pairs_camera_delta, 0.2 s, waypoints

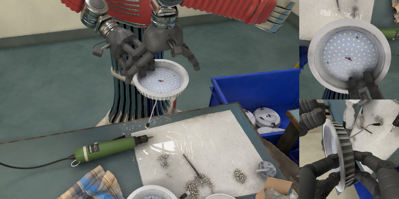R -11 -81 726, 65 76 -8, -35 38 86, 3, tips 18 -10 145, 18 10 146, -18 10 146, -18 -9 146. L 31 -72 677, -1 69 73, -95 21 -22, 126, tips 18 96 132, 18 -96 133, -18 -96 133, -18 95 133. Camera 689, -1 -71 -71

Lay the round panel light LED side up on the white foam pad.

R: position x=+0 y=+0 z=+0 rotation rx=-0.1 ry=+0.1 rz=-0.1 grip=-3 thumb thumb_x=+0 thumb_y=+15 thumb_z=-7 index index_x=+0 index_y=-31 index_z=-18 middle middle_x=+0 middle_y=-32 middle_z=-20 ring ring_x=+0 ring_y=+31 ring_z=-19 | L: position x=+0 y=+12 z=+12 rotation rx=-0.1 ry=-0.1 rz=+0.0 thumb thumb_x=+0 thumb_y=-6 thumb_z=+5 index index_x=+0 index_y=+5 index_z=+3 middle middle_x=+0 middle_y=+5 middle_z=+3 ring ring_x=+0 ring_y=-4 ring_z=+3
